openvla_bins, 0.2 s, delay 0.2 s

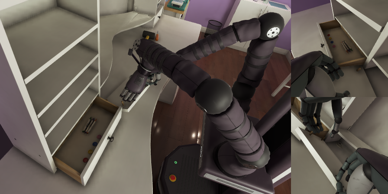R 12 -66 1046, -30 66 69, -95 -27 -16, 0, tips 10 29 124, 18 43 121, 7 36 67, -9 36 60, -23 34 53. L -98 -32 929, -39 33 86, 36 -81 47, 38, tips 15 -15 139, 21 -68 141, 4 -69 141, -12 -70 136, -27 -72 121. Camera 765, 16 -71 -69

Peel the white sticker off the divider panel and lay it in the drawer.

128 128 129 130 125 125 0 128 128 128 128 128 128 128 128 128 128 128 128 128 128 128 129 134 121 129 126 130 86 128 128 128 128 128 128 128 128 128 128 128 128 128 128 128
